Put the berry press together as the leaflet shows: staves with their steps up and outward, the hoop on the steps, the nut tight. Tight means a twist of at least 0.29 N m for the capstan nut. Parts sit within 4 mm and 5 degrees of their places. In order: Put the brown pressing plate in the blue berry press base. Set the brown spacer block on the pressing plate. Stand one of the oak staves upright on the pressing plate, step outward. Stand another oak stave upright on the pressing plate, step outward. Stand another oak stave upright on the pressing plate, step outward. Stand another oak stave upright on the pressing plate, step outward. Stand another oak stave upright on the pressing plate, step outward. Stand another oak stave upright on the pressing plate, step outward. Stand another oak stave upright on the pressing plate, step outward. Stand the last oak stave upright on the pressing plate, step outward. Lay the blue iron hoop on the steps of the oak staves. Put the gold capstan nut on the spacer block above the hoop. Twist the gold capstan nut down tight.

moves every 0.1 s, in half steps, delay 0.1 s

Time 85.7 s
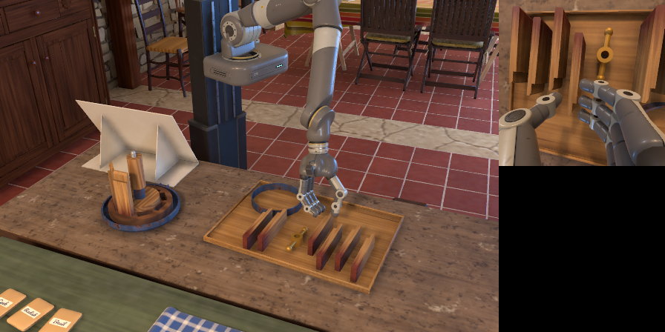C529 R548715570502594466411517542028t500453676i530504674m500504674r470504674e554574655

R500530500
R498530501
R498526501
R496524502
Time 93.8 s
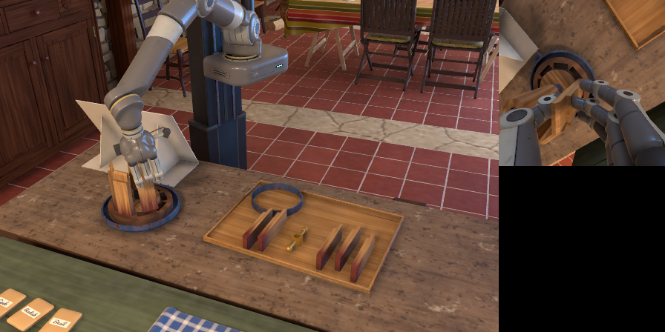C529 R417691582507597522538518409013t500455676i530504674m500492666r470504674e458569635

Rt500513498m500493495
Rt500515497
Rt500517497
Rt500517496
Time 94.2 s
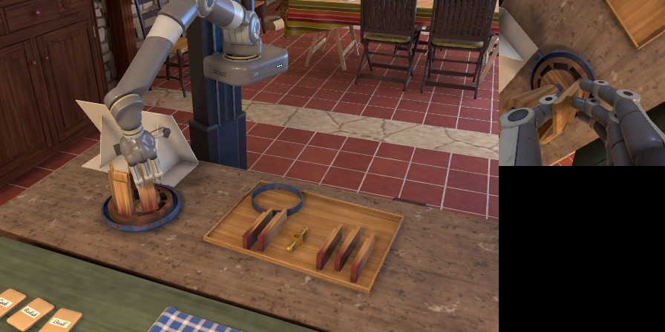C529 R417691582507597522538518409012t500459676i530504674m500494666r470504674e458569635

Rt500517496
hold
hold
R501500502496500506500
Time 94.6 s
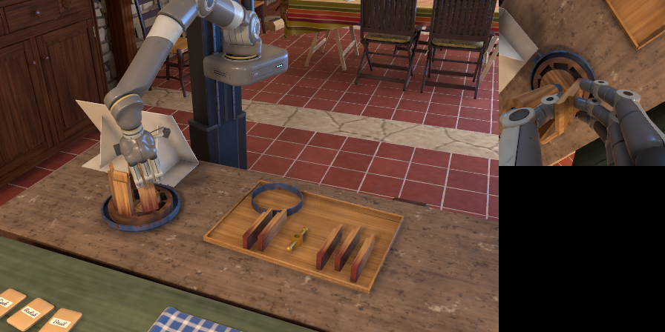C529 R417691582507597522538518409011t500461676i530504674m500495667r470504674e458569635

R501500502495500512500
R504498503494500514500
R503500501495500516500
R501500502495500516500
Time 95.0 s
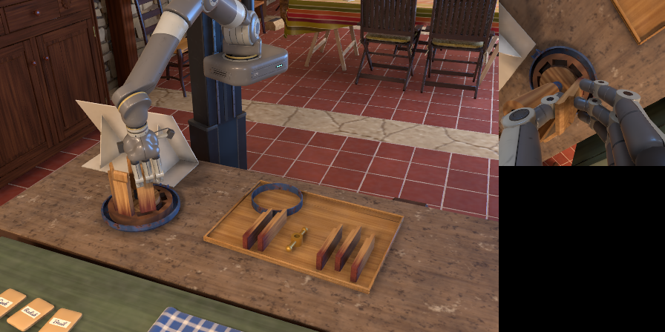C529 R417691583497598518536518408011t500461676i530504674m500495667r470504674e463564635

R501500502496498513500
R503502501497498508500
R502506499
R498510501
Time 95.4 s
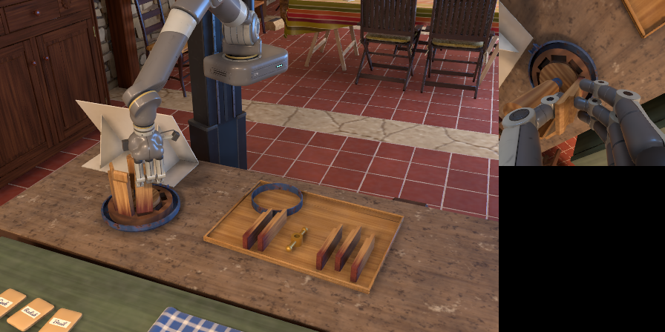C529 R417692583491598515535518408011t500461676i530504674m500495667r470504674e467563635

R499508503
R504504503
R506502504
R507502501
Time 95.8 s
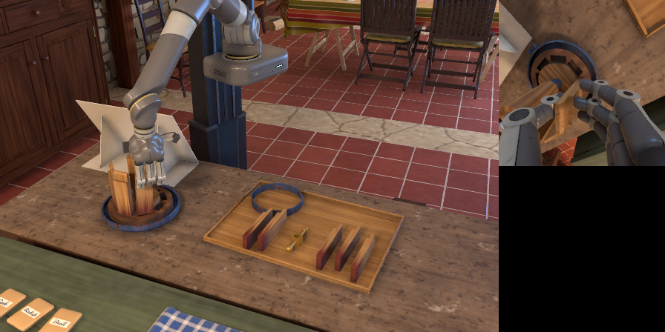C529 R418694583491598516535518408011t500461676i530504674m500495667r470504674e467563635

hold
R496504500500500496500
R488508499500500491500
R485512496501500488500
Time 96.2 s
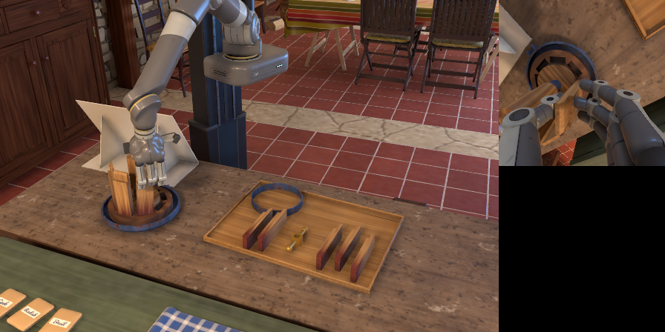C529 R417695583493599516536517408011t500461676i530504674m500495667r470504674e466564635

R487514496504500489500
R488512499503500492500
R493510499501500493500
hold
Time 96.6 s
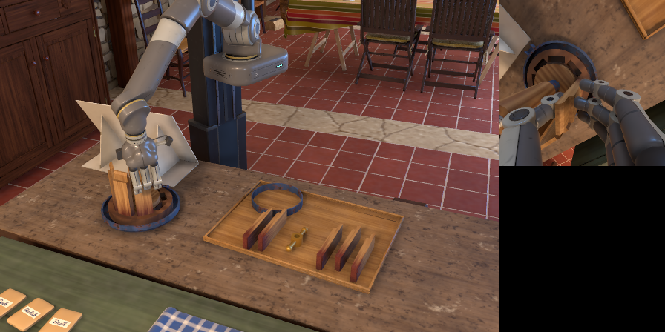C529 R415698582501598518537516409011t500461676i530504674m500495667r470504674e459569634

hold
hold
hold
hold
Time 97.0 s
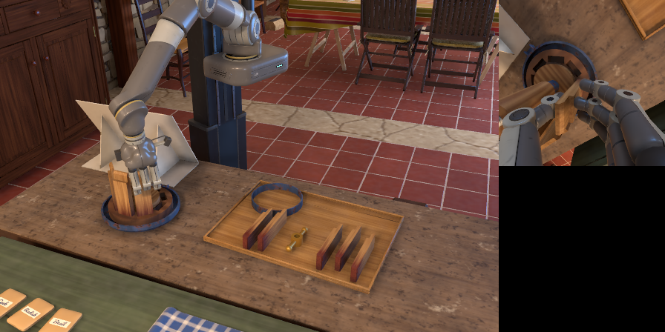C529 R415698582501598518537516409011t500461676i530504674m500495667r470504674e459570634

R498502501
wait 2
Rt500490500m500507505
Rt500485500m500510506
Rt500483499m500511506
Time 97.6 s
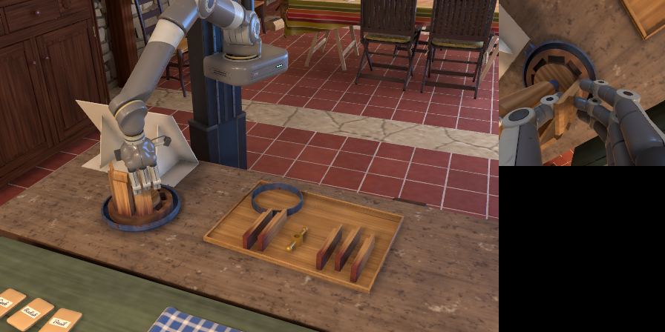C529 R415698582501598518537516409016t500458676i530504674m500497669r470504674e458570634

Rt500489500m500508505
R501500502t500501500m500502503
Rt500510500m500499501
Rt500518500m500497499
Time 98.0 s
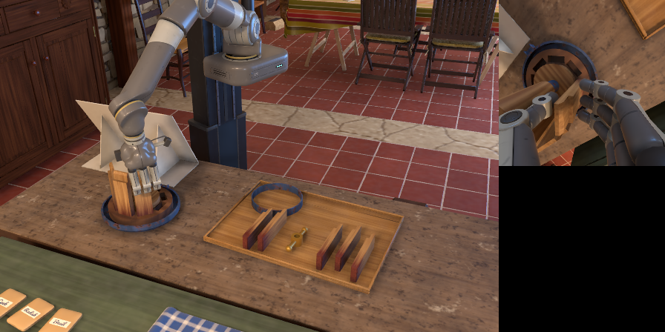C529 R415698582501598518537516409034t500449676i530504674m500506675r470504674e458570634

Rt500519499
Rt500517498
Rt500501500
Rt500490501
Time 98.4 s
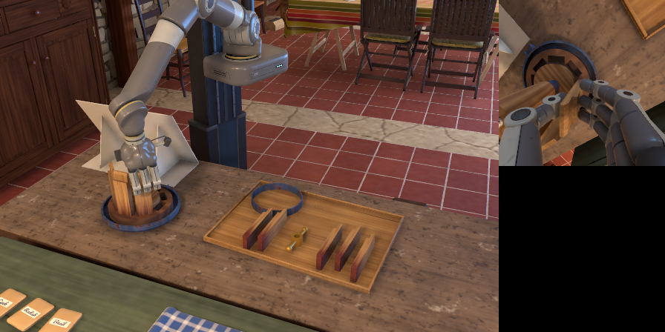C529 R415698582501598518537516409016t500465675i530504674m500504674r470504674e458570634

Rt500481501
Rt500481500m500499500
Rt500493500
Rt500501500
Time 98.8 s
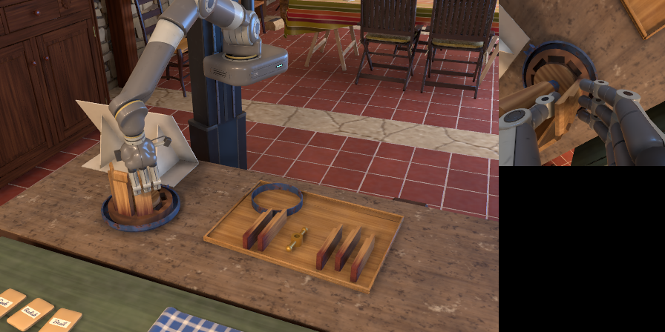C529 R415698582501598518537516409031t500449676i530504674m500504674r470504674e458570634

Rt500509500
Rt500513499
Rt500514498
R500498500t500508499
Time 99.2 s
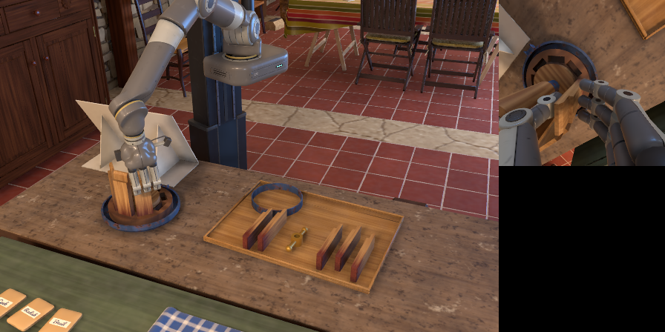C529 R415698582501598518537516409023t500457676i530504674m500503674r470504674e458570634

R499484503t500498500m500501500
R499468503t500493501
R503450501500502500500t500492501
R509438500500504500500
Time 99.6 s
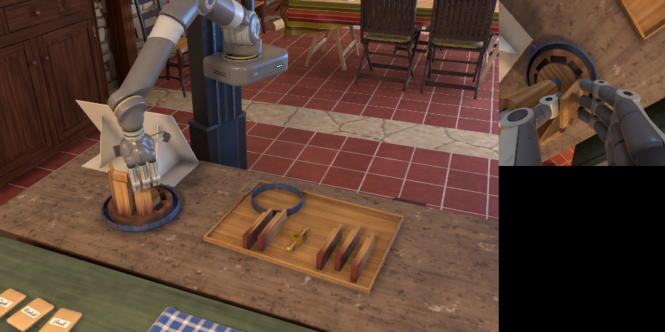C529 R415692583501598517537516408024t500457676i530504674m500504674r470504674e459566636

R527440496498512501500e531460513
R547450490496524504500t500498500
R572472484494536505500
R591494481492546506500
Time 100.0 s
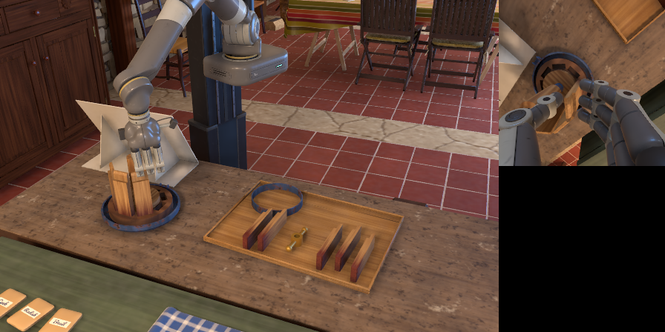C529 R424681581501599513520513403027t500454676i530504674m500504674r470504674e468557639

R606510478491552504500
R614518477488556504500
R616520478488558504500
R616522478490560503500
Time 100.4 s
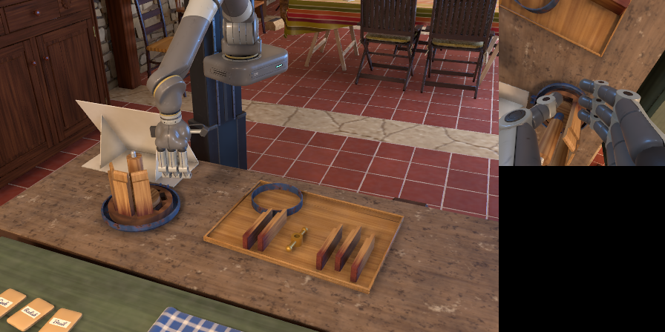C529 R445684576502600505483506402027t500454676i530504674m500504674r470504674e480553639

R615522476489560501500
R618522477488558499500
R616520478487558497500
R616520478487560497500
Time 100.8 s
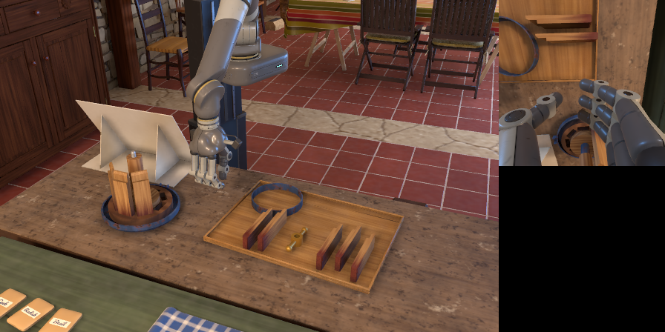C529 R475689570502600495437497423027t500454676i530504674m500504674r470504674e501553640

R616522478488558495500
R615522476488558495500
R614522477489558492500
R616520478488558490500
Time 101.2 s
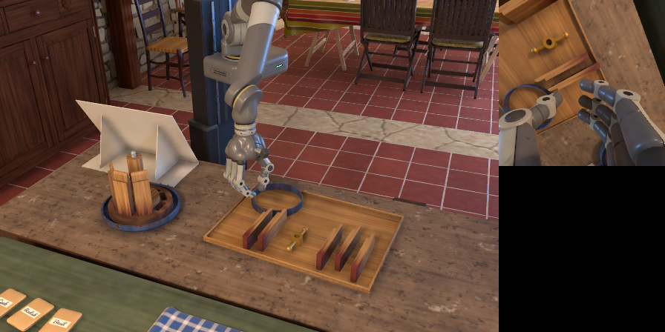C529 R500694565502599485409496458027t500454676i530504674m500504674r470504674e520557642

R616522478488558490500
R615522476487558488500
R615522476487558487500
R614524477487556487500
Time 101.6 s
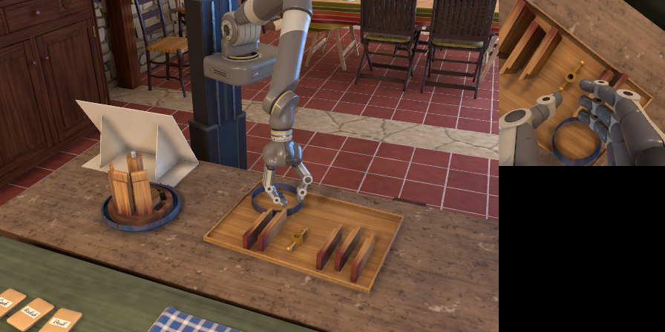C529 R526699560502597476400503502027t500454676i530504674m500504674r470504674e538564647

R608526479488552486500
R597532480488548486500
R575538485492538488500
R553544489494526492500
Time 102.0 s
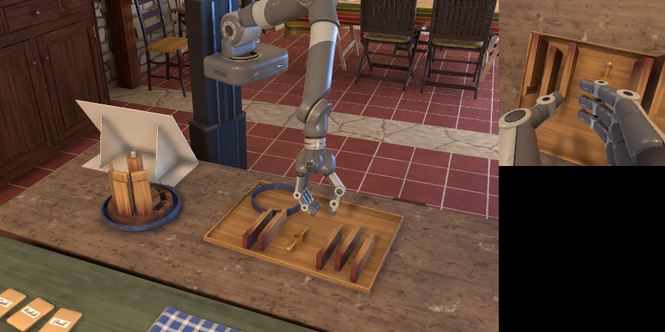C529 R547706556502595468408514536027t500454676i530504674m500504674r470504674e554577653

R530544494495514494500
R513540496496506497500
R502522499
hold
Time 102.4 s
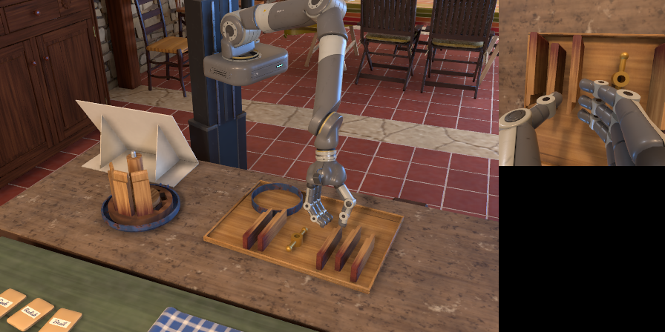C529 R552714555502594466411517543027t500454676i530504674m500504674r470504674e557584652

hold
R498500501
R499502498
R501508497
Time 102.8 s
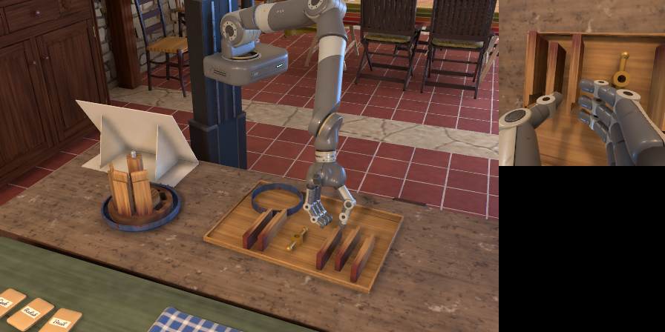C529 R551714555502594466411517542027t500454676i530504674m500504674r470504674e557584652

R502514499
R502522499
R501526497
R500528500
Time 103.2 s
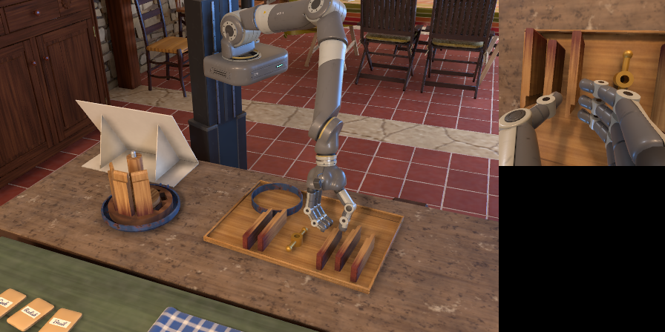C529 R552718554502594466411517542027t500454676i530504674m500504674r470504674e557587650

R500528500
R498528501
R498524501
R498518501
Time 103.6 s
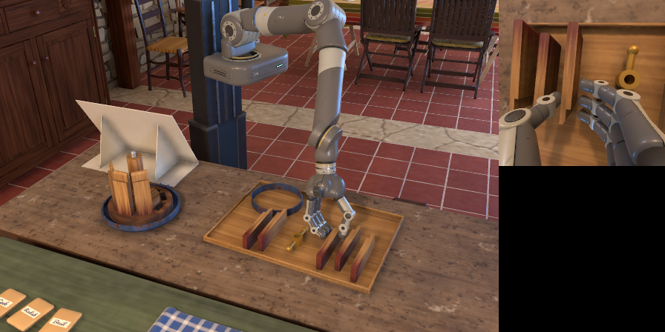C529 R552724554502594466411517542027t500454676i530504674m500504674r470504674e556591649

R498514501
hold
hold
hold
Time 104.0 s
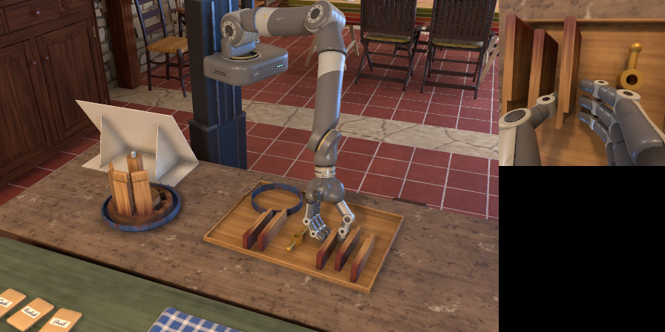C529 R551726554502594466411517542027t500453676i530504674m500504674r470504674e556592648

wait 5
Rt500506500m500489494
hold
Rm500489493
Rm500489493
Rt500504500m500489493
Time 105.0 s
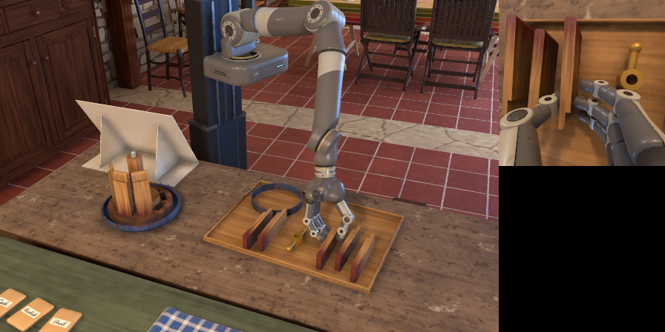C529 R551726554502594466411517542015t500457676i530504674m500495668r470504674e556592648

Rt500506500m500489493
Rt500509499m500490492
Rt500512498m500490492
Rt500514498
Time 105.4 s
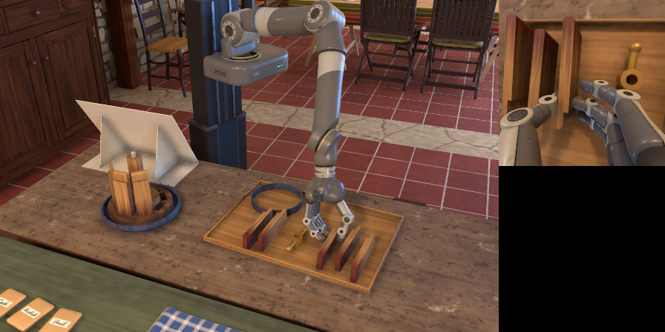C529 R551726555502594466411517542012t500457676i530504674m500492667r470504674e556592648

Rt500516497
hold
hold
R499488498t500501499m500493495
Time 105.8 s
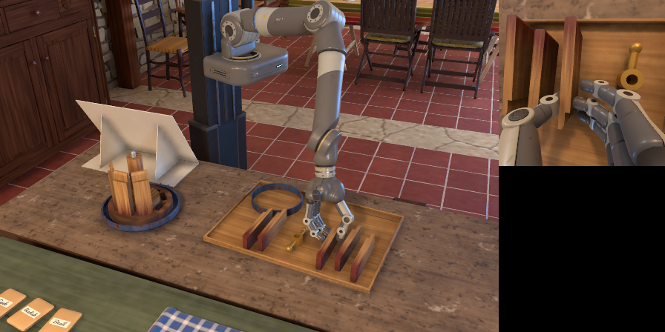C529 R552726554502594466411517542012t500459676i530504674m500494667r470504674e556592648

R499476498
R498464496
R497458495
R495450489t500506499
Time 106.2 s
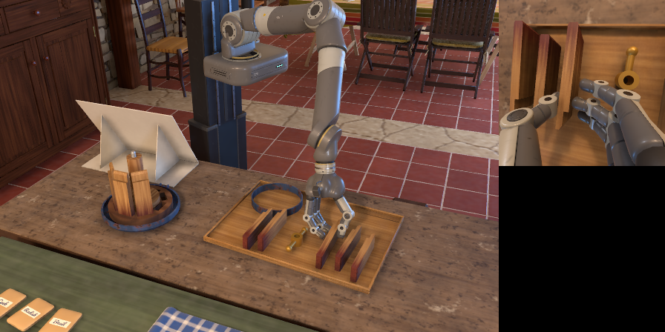C529 R551722554502594466411517542013t500457676i530504674m500493666r470504674e556589649

R491446487502500499500
R490440480
R487438478502500499500
R488432477
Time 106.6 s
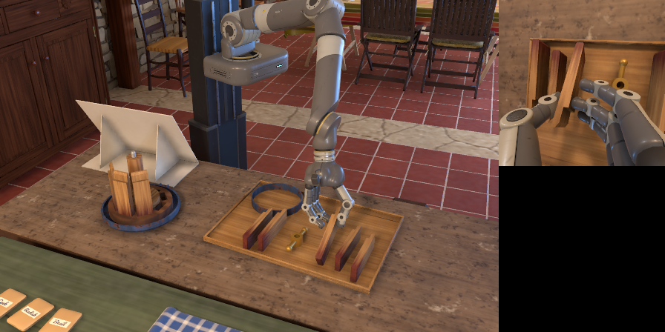C529 R549708550503594466411518542013t500457676i530504674m500492666r470504674e554581651

R486426476502500499500
R487424478504500498500
R487428479
R491438482
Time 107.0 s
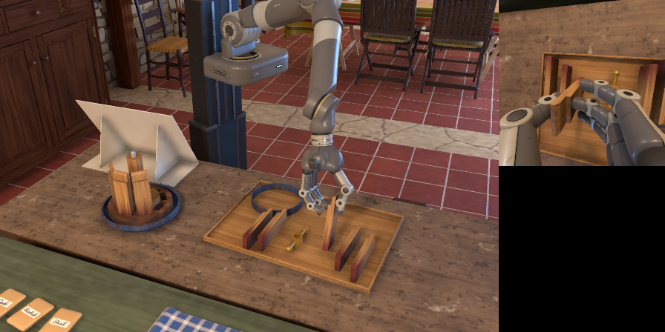C529 R547692546504595468411518543012t500457676i530504674m500492666r470504674e551574651

R494450487502500499500
R496470493
hold
hold
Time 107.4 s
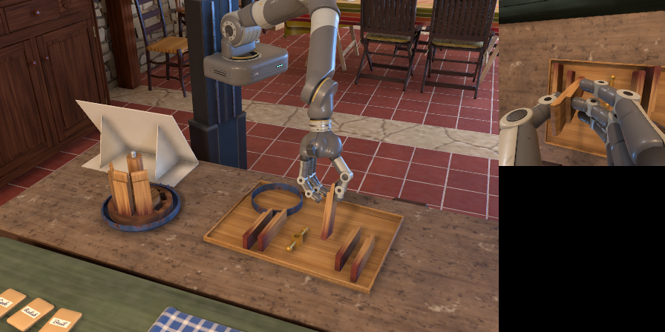C529 R545683543504595469411518543012t500457676i530504674m500492666r470504674e550572651

hold
R480498505504484503500t500504500e486492494
R458496510504468504500t500506500e465478484
R437496513507454505500t500509499
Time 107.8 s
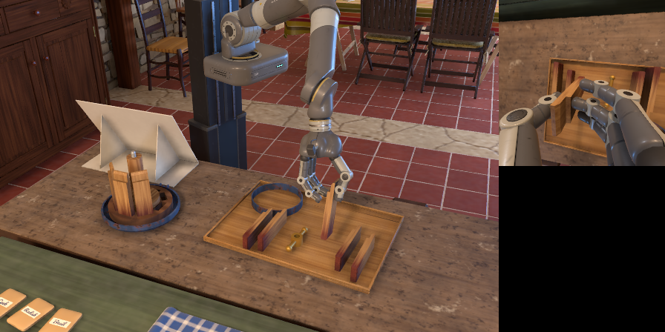C529 R544683544504595470409516539013t500457676i530504674m500492666r470504674e549571651

R427496519510444506500t500512499m500494496
R421496522511438508500t500514498
R420496522511434508500t500515498
R419496525513430507500
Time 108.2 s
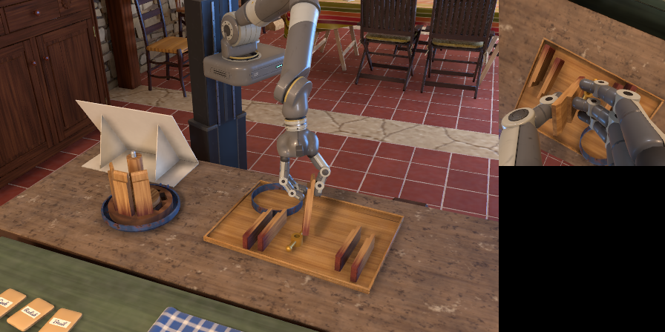C529 R527683548509598481401508494012t500459676i530504674m500494666r470504674e531563643

R419498525513430507500
R421498526512430505500
R425498529510430506500
R426498530510430506500
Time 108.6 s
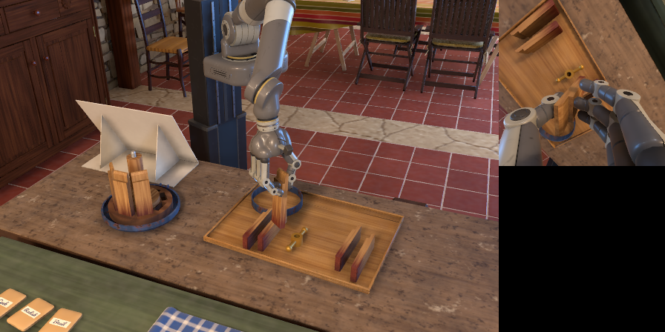C529 R509683554511599494417506444011t500461677i530504674m500495667r470504674e516560639

R427500532510430506500
R428500534509432504500
R427500537511432504500
R428500539509430504500
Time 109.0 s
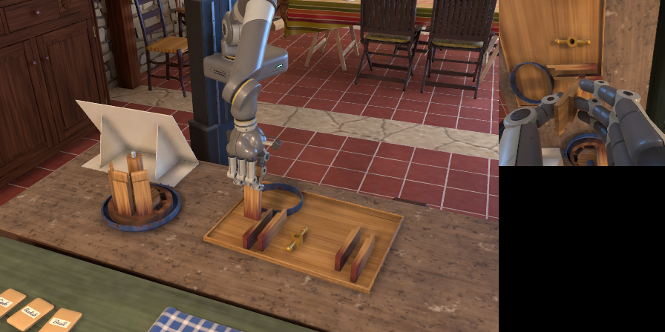C529 R493683562506600505456508410011t500461677i530504674m500496667r470504674e506558637

R428500540509430504500
R428500545508430503500
R428500547508430503500
R426500548508430503500
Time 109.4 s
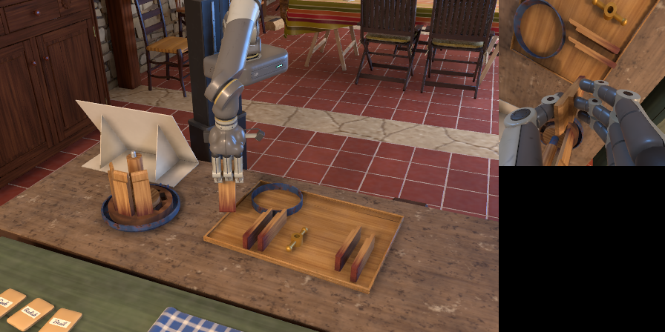C529 R476683571498599513509513401011t500461677i530504674m500496667r470504674e497554638

R426500548507430501500
R425500551507430501500
R421498553505430502500
R421500553504434500500
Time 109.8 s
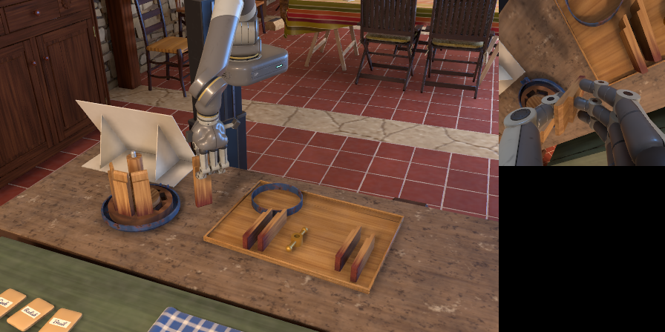C529 R459683582490598514558518421011t500461677i530504674m500496667r470504674e488549642

R421502553504438500500
R424508549504448500500
R429514542504462498500
R438522533502476499500
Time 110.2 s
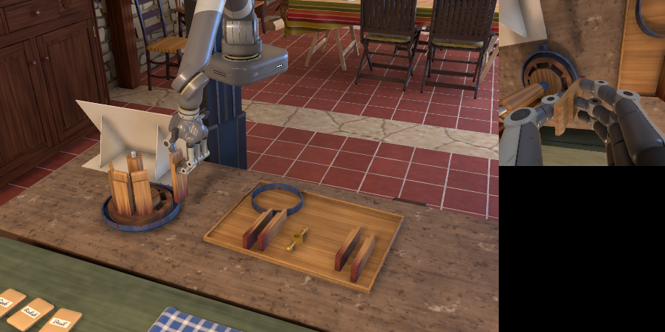C529 R442685593485598512586519453011t500461677i530504674m500496667r470504674e478545647

R448526526501488502500
R461524520
R470520515500500500500
R479514511
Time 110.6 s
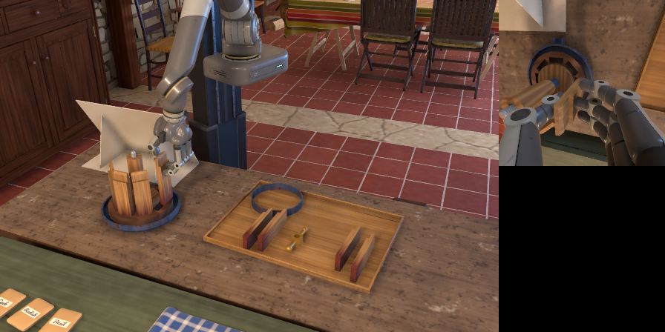C529 R431690598484598511590519461011t500461677i530504674m500496667r470504674e472547646

R487508506
R495504503
hold
R500498500
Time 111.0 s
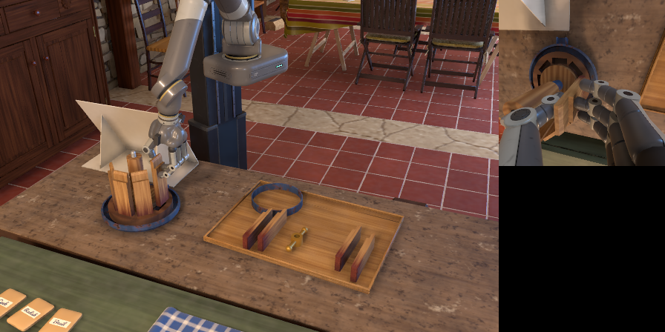C529 R428692599484598511590519461011t500461677i530504674m500496667r470504674e470548646

hold
R500498500498500501500
R501500502493500504500
R499500503489500505500
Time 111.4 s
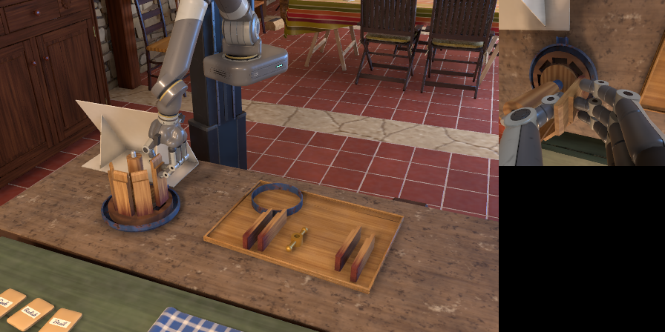C529 R428692599484598510590519461011t500461677i530504674m500496667r470504674e471548646

R499498503486500507500
R499498503486500507500
R501502502
R501506502
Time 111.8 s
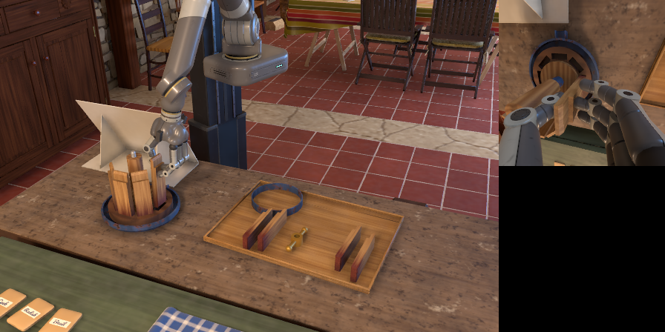C529 R428692599479598500589519459011t500461677i530504674m500496667r470504674e473545648

R500508500
R500508500
R501506502
R503502505
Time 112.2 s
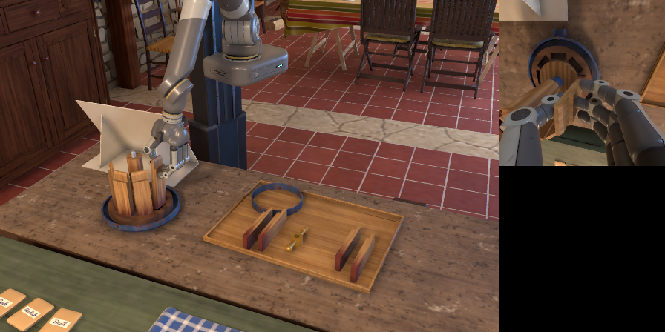C529 R428694599479598500589519459011t500461677i530504674m500496667r470504674e473546647

R503500505
R502500504
R499506498504500498500
R494510492506500495500
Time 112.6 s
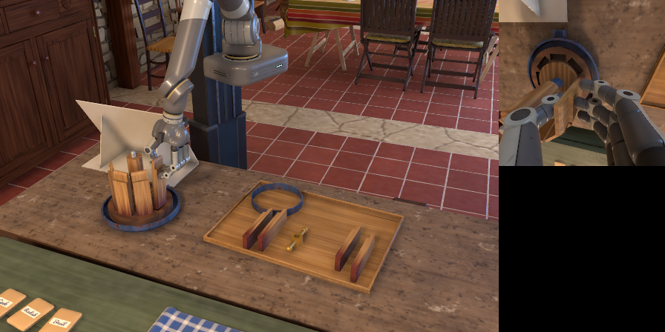C529 R428694600479598500589519459011t500461677i530504674m500496667r470504674e473546647

R491512487508500494500
R492512488510500493500
R496512491506500495500
R496510493505500497500
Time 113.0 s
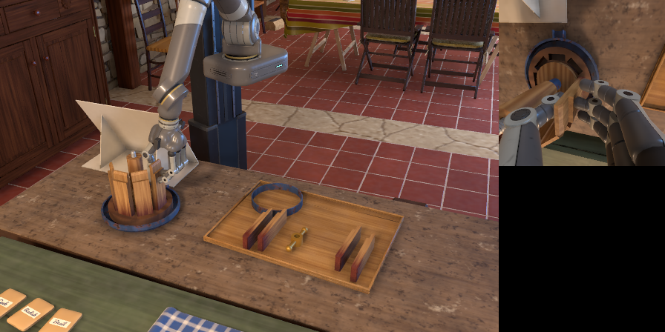C529 R427697598484598507590518460011t500461677i530504674m500496667r470504674e468551644

R496506497
hold
hold
hold
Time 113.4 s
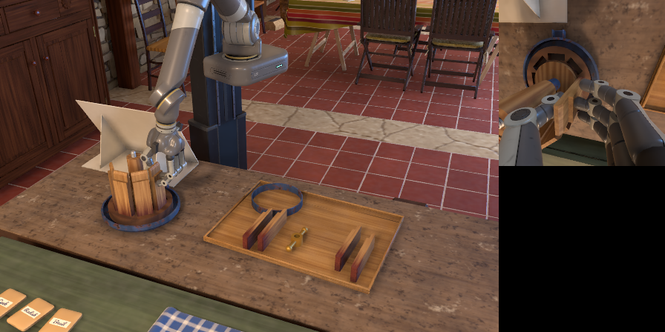C529 R426698597484598509590518460011t500461677i530504674m500496667r470504674e468552643

R500500500t500491500m500506505
Rt500484499m500509505
Rt500483499m500511506
Rt500488499m500509505
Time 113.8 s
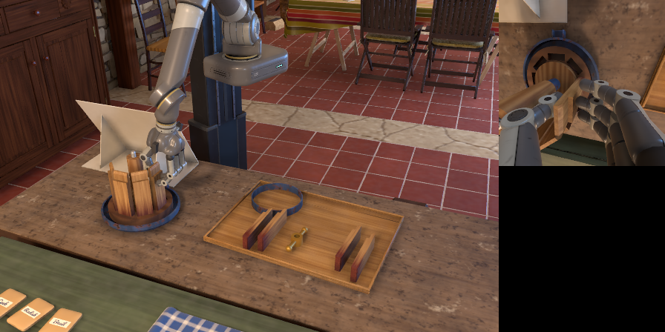C529 R426698597484598509590518460025t500453676i530504674m500501671r470504674e468552643

Rt500500499m500503503
Rt500506500m500499501
Rt500507500
hold
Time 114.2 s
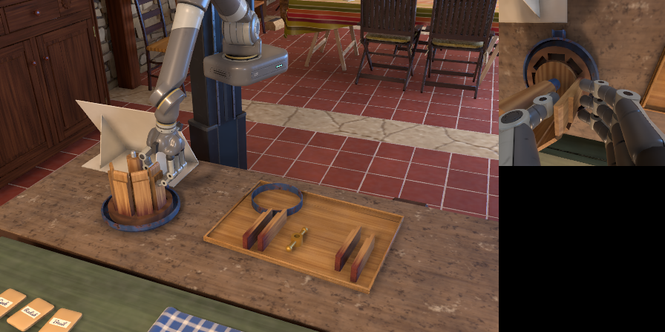C529 R426698597484598509590518460032t500450676i530504674m500505674r470504674e468552643

Rt500503500
hold
hold
R500482500
